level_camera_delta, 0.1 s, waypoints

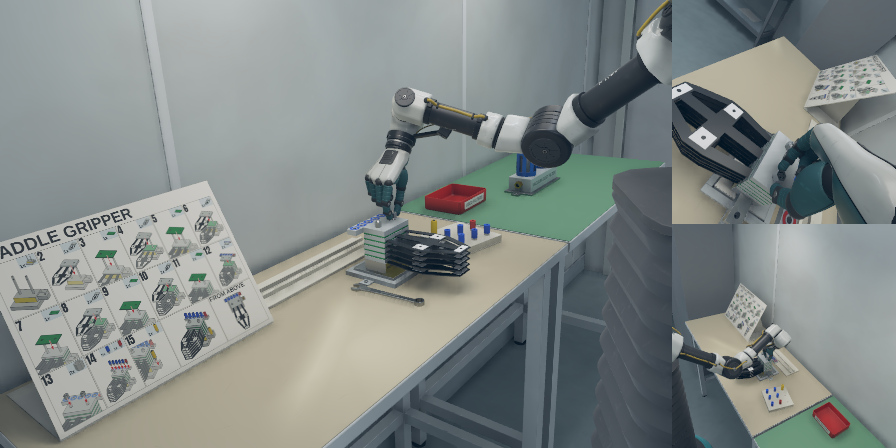R 98 414 1246, 1 100 0, -61 0 -80, 7, tips 15 31 124, 16 62 124, 7 44 68, -10 42 60, -22 41 54. Base. Camera 1394, -2 33 94, 100 7 0

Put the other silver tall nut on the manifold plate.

R500499500500464500501t500501499i499499500m500500502r500500502l501499502 B500500500
